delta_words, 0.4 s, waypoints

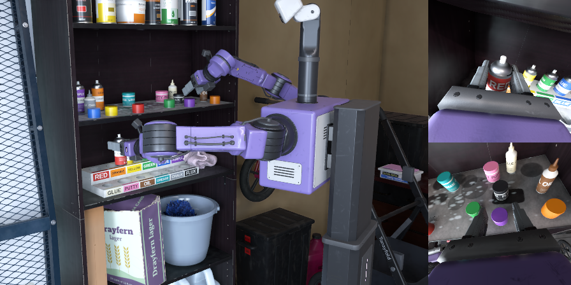R -84 207 1850, -55 55 63, 75 0 66, 55. L -343 377 1658, -77 5 64, 64 0 77, 45. Base. Camera 1422, 0 22 98, 100 0 0

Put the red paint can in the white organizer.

R left 19 up 25 away 33 tipnear 1 cw 1 tipright 1 L left 44 down 23 away 15 tipaway 2 ccw 2 tipleft 2 close 10
